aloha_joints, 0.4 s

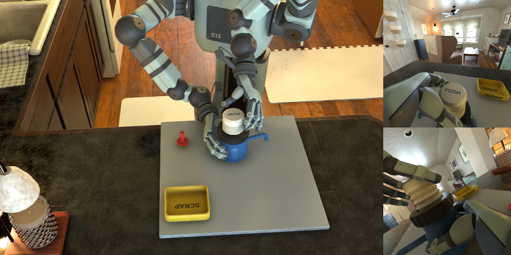R joints 101 6 43 105 -35 54 4, 498 175 965, 22 96 -17, 98 -22 2, 73, tips 13 -3 105, 17 83 105, 3 82 107, -10 82 104. L joints 156 4 40 129 60 10 96, 498 176 1057, 65 -29 -71, -42 -91 -1, 81, tips 8 15 101, 18 -81 106, 3 -79 107, -11 -101 98. Torso joints 682. Base. Camera 1273 393 1799, -66 -29 -69, -38 93 -3
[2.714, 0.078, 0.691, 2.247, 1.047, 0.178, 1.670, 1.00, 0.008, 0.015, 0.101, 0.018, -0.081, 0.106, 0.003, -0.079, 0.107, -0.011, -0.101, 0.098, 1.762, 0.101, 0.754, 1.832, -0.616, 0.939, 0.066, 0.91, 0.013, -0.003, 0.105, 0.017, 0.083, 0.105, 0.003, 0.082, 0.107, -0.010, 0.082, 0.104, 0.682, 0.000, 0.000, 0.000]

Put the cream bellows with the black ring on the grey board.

[2.715, 0.078, 0.691, 2.246, 1.047, 0.178, 1.669, 0.44, 0.013, -0.020, 0.105, 0.018, -0.066, 0.107, 0.003, -0.060, 0.105, -0.011, -0.101, 0.098, 1.761, 0.102, 0.755, 1.832, -0.616, 0.937, 0.067, 0.72, 0.013, 0.025, 0.106, 0.016, 0.070, 0.107, 0.005, 0.068, 0.106, -0.010, 0.077, 0.104, 0.682, 0.000, 0.000, 0.000]
